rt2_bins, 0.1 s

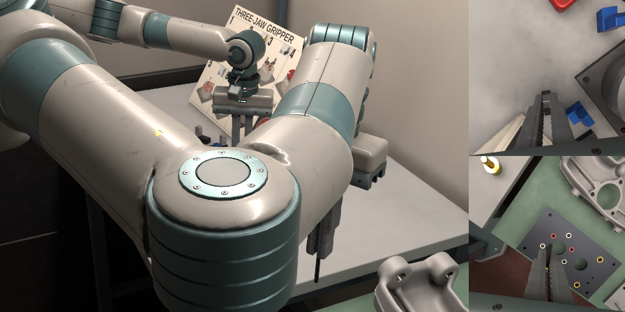R 350 -493 238, 0 0 -100, 29 -96 0, 4. L 634 42 37, -1 0 -100, -74 67 1, 11. Base. Camera -148 -961 735, 53 70 -48, 80 -60 1

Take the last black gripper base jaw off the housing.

0 128 128 128 128 128 128 255 128 128 128 127 128 128 255 128 128 128
